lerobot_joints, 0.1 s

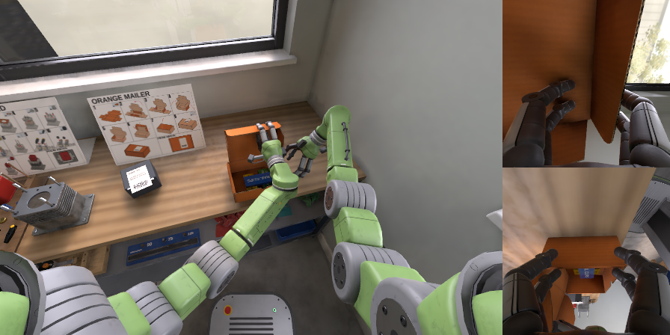R joints 9 32 36 31 84 -141 -141, 607 -165 931, -12 50 -86, -97 -24 0, 84, tips 18 -50 147, 18 50 147, -18 50 146, -18 -50 147. L joints -40 6 38 54 -69 -64 -81, 679 -47 1059, 97 24 3, -3 -1 100, 36, tips 18 28 147, 18 -25 147, -18 -25 147, -18 27 147. Torso joints 721. Base. Head 0 52. Camera 104 -1 1562, 62 0 -79, 0 -100 0
{"right_j1.pos": 9.4, "right_j2.pos": 32.1, "right_j3.pos": 35.7, "right_j4.pos": 31.1, "right_j5.pos": 84.5, "right_j6.pos": -140.8, "right_j7.pos": -141.4, "right_grip.pos": 66, "right_thumb_x.pos": 18.0, "right_thumb_y.pos": -50.0, "right_thumb_z.pos": 146.7, "right_index_x.pos": 18.4, "right_index_y.pos": 49.9, "right_index_z.pos": 146.9, "right_middle_x.pos": -18.4, "right_middle_y.pos": 49.8, "right_middle_z.pos": 146.4, "right_ring_x.pos": -18.4, "right_ring_y.pos": -50.2, "right_ring_z.pos": 146.8, "left_j1.pos": -40.5, "left_j2.pos": 6.5, "left_j3.pos": 37.6, "left_j4.pos": 53.8, "left_j5.pos": -69.3, "left_j6.pos": -63.9, "left_j7.pos": -81.1, "left_grip.pos": 29, "left_thumb_x.pos": 18.3, "left_thumb_y.pos": 27.7, "left_thumb_z.pos": 147.1, "left_index_x.pos": 18.4, "left_index_y.pos": -24.5, "left_index_z.pos": 146.6, "left_middle_x.pos": -18.4, "left_middle_y.pos": -25.1, "left_middle_z.pos": 146.7, "left_ring_x.pos": -18.4, "left_ring_y.pos": 27.4, "left_ring_z.pos": 147.1, "t1.pos": 721.5, "forward.pos": 0.0, "left.pos": 0.0, "turn_left.pos": 0.0, "pan.pos": -0.1, "tilt.pos": 51.9}

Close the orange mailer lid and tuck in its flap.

{"right_j1.pos": 9.2, "right_j2.pos": 31.2, "right_j3.pos": 34.5, "right_j4.pos": 32.8, "right_j5.pos": 82.7, "right_j6.pos": -139.4, "right_j7.pos": -142.9, "right_grip.pos": 67, "right_thumb_x.pos": 18.0, "right_thumb_y.pos": -50.1, "right_thumb_z.pos": 146.6, "right_index_x.pos": 18.4, "right_index_y.pos": 50.3, "right_index_z.pos": 146.9, "right_middle_x.pos": -18.4, "right_middle_y.pos": 48.9, "right_middle_z.pos": 147.8, "right_ring_x.pos": -18.4, "right_ring_y.pos": -51.5, "right_ring_z.pos": 146.4, "left_j1.pos": -40.4, "left_j2.pos": 7.0, "left_j3.pos": 36.6, "left_j4.pos": 53.1, "left_j5.pos": -70.1, "left_j6.pos": -63.7, "left_j7.pos": -79.8, "left_grip.pos": 28, "left_thumb_x.pos": 18.3, "left_thumb_y.pos": 23.7, "left_thumb_z.pos": 146.2, "left_index_x.pos": 18.4, "left_index_y.pos": -27.6, "left_index_z.pos": 146.7, "left_middle_x.pos": -18.4, "left_middle_y.pos": -27.0, "left_middle_z.pos": 147.3, "left_ring_x.pos": -18.4, "left_ring_y.pos": 26.3, "left_ring_z.pos": 146.6, "t1.pos": 720.5, "forward.pos": 0.0, "left.pos": -0.1, "turn_left.pos": 0.0, "pan.pos": -0.1, "tilt.pos": 51.9}
